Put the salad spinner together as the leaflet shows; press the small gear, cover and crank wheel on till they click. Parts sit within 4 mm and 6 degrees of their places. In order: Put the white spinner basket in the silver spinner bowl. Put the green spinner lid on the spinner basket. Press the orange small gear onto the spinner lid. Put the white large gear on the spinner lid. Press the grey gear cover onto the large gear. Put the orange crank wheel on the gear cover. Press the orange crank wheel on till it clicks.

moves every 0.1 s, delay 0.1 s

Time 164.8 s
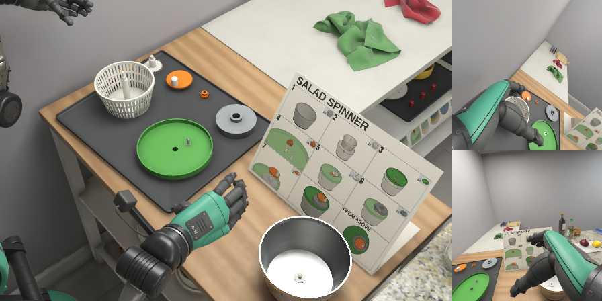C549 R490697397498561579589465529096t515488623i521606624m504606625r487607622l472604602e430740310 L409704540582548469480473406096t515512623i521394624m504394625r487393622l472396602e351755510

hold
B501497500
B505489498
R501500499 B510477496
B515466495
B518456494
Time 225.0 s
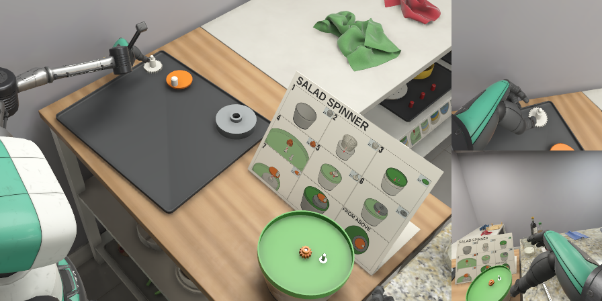C549 R545697343504561579591465523096t515488623i521606624m504606625r487607622l472604602e479740261 L439768577545574549570505428021t515478624i515429626m507456574r490460566l479461560e369718483

hold
hold
L505510506
L509521511500499500500
L512524512
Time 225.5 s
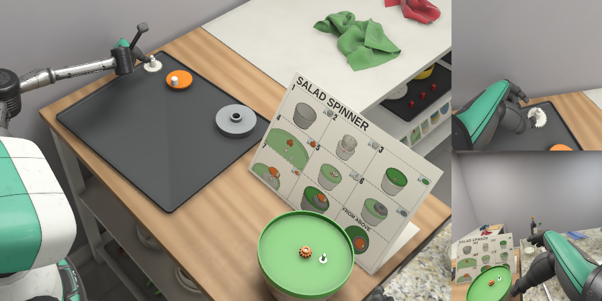C549 R545697342504561579591465523096t515488623i521606624m504606625r487607622l472604602e479740261 L440771579546574549569505428021t515478624i515429626m507456574r490460566l479461560e370719483

L511519511
L508513509
L506510506
L503505503
hold
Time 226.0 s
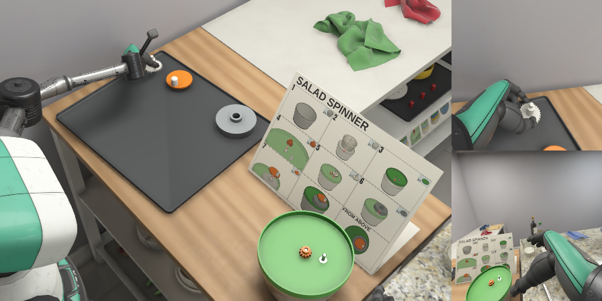C549 R545697343504561579591465523096t515488623i521606624m504606625r487607622l472604602e479740261 L444780583545575549570504429021t515478624i515429626m507456574r490460566l479461560e380726484

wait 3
Lt500495500i500507500
hold
Lt500495500i500507500
Lt500495500i501508500
Lt500496500i501507500
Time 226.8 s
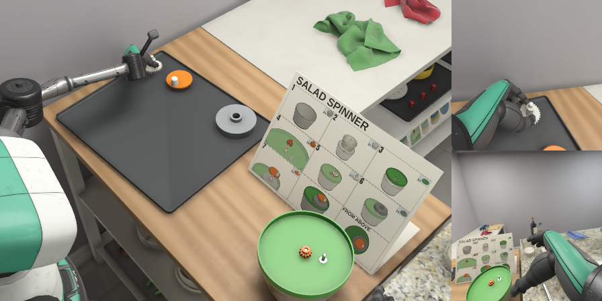C549 R545697343504561579591465523096t515488623i521606624m504606625r487607622l472604602e479740261 L444780583545575549570505429013t515473624i515435626m507456574r490460566l479461560e381727484

Lt500496500i501508499
Lt500497499i500505498
Lt500492498i501509497m500500499r500500498l500500499
Lt501487496i502513496m500500497r500500497l501500497
Lt501486496i502513496r500500497
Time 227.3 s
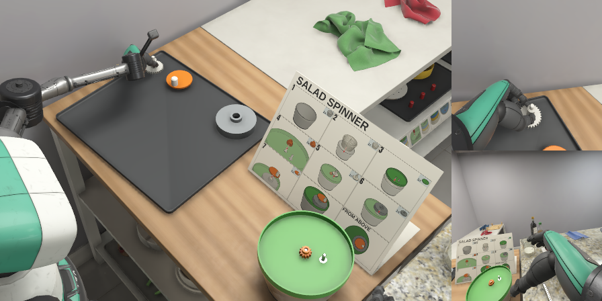C549 R545697343504561579591465523096t515488623i521606624m504606625r487607622l472604602e479740261 L444780583545575549570505429008t515471625i516441626m507456574r490460566l478461559e381727484

Lt501485496i502514495m500500497r500500497l501499497
Lm500500497r500500497
Lm500500497r500500497l500500498
Lt501486496m500500497r500500497l500500498
hold
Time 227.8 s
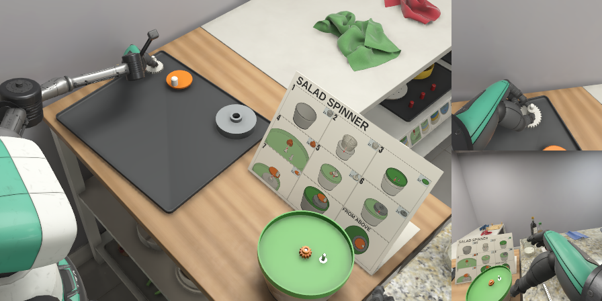C549 R545697343504561579591465523096t515488623i521606624m504606625r487607622l472604602e479740261 L444780583545575549570505429007t515470624i516442626m507456569r490460561l479460555e381727484

L500495500m500500497r500499497l500499498
L500486500
L502476496500501500500m500500497l500499498
L506470488500503500500
L511471477500505500500m500499498r500499499l500499499
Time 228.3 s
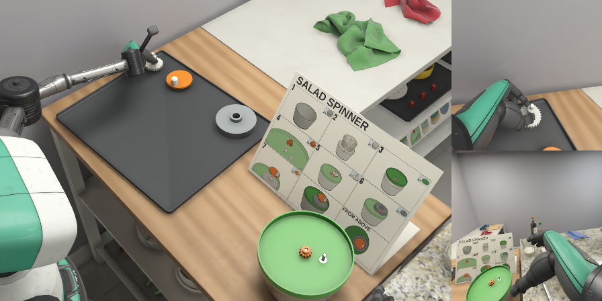C549 R545697343504561579591465523096t515488623i521606624m504606625r487607622l472604602e479740261 L445775583545575549570505429007t515470624i516442626m507456565r490459557l478459552e379725484

L517478465500509500500
L522486457500511500500
L523491454500512500500r500499499
L524493453499512500500
L524493452499512500500
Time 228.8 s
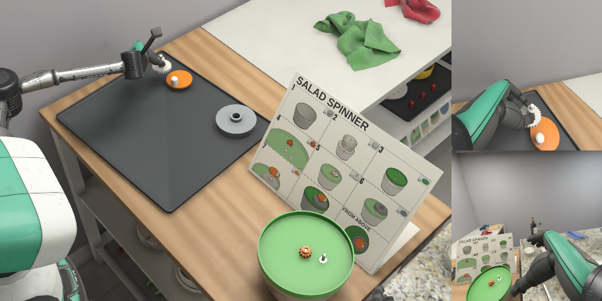C549 R545697343504561579591465523096t515488623i521606624m504606625r487607622l472604602e479740261 L454764565552574542558505419007t515470624i516442626m507455563r490458556l478458551e369718483

L525493452500512500500
L525494452500512500500
L525493453499512500500
L525493453499512500500
L524493453500511500500
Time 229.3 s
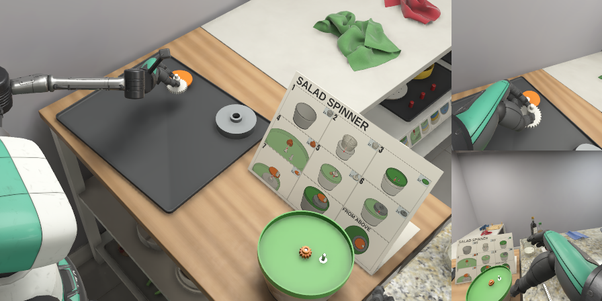C549 R545697343504561579591465523096t515488623i521606624m504606625r487607622l472604602e479740261 L467760540559574531541505409007t515470624i516442626m507455563r490457556l478458551e366716482

L525493452500512500500
L525493453499512500500
L525493453499512500500
L525493453500512500500e511504503
L525492453500512500500
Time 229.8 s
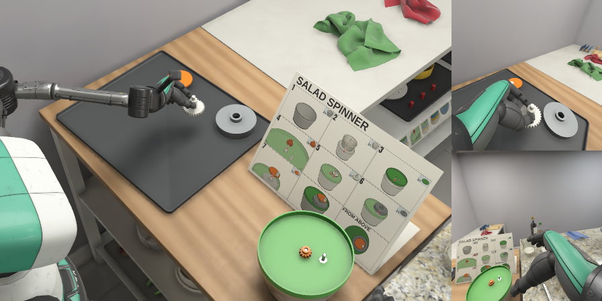C549 R545697343504561579591465523096t515488623i521606624m504606625r487607622l472604602e479740261 L479757515564575518521505402007t515470624i516442626m507455563r490457556l478458551e368718483

L525492453500511500500
L524493453500511500500
L524492453500512500500
L525492453500512500500
L525493453500512500500
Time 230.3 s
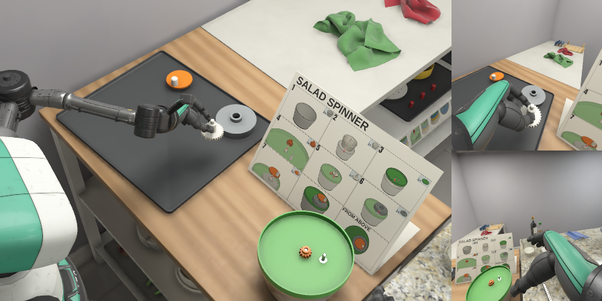C549 R545697343504561579591465523096t515488623i521606624m504606625r487607622l472604602e479740261 L492753490567575505501505400007t515470624i516442626m507455563r490457556l478458551e378722484

L525493453500512500500
L525493453499511500500e531510498
L525492453499512500500e532507497
L524492453500512500500
L524493453500512500500
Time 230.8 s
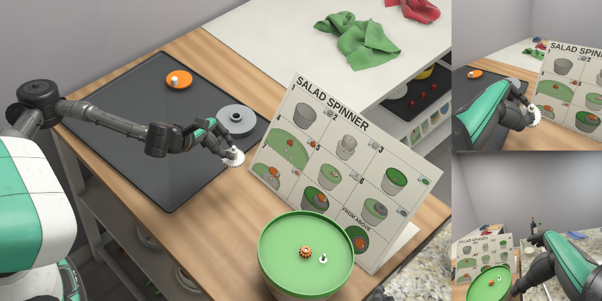C549 R545697343504561579591465523096t515488623i521606624m504606625r487607622l472604602e479740261 L505749465566575490480505402007t515470624i516442626m507455563r490457556l478458551e393728484

L525492453500511500500
L525493453500511500500e537506489
L526493453500511499500e537503487
L526494454500511499500e536502485
L527494455500511500500e536502483
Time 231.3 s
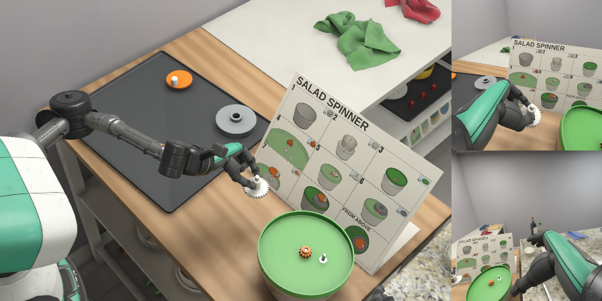C549 R545697343504561579591465523096t515488623i521606624m504606625r487607622l472604602e479740261 L518745440563575478461505408007t515470624i516442626m507455563r490457556l478458551e412732479

L529496455500511500500e535502481
L530498456500512500500e534501479
L531500458500512500500e531500479
L529501463500511499500e526500480
L524501470500509499500e521500482
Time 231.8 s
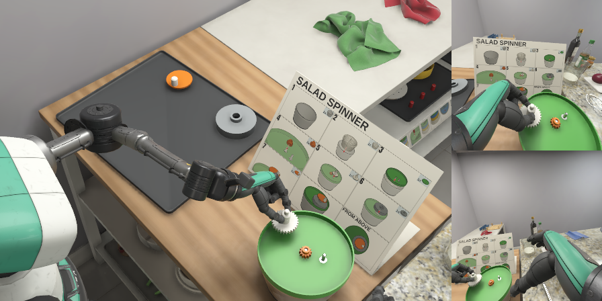C549 R545697343504561579591465523096t515488623i521606624m504606625r487607622l472604602e479740261 L533744416556575465443505418007t515470624i516442626m507455563r490457556l478458551e431733468

L516501480500506499500e514500487
L507500492
L502499499
hold
Lt502486496i502513496
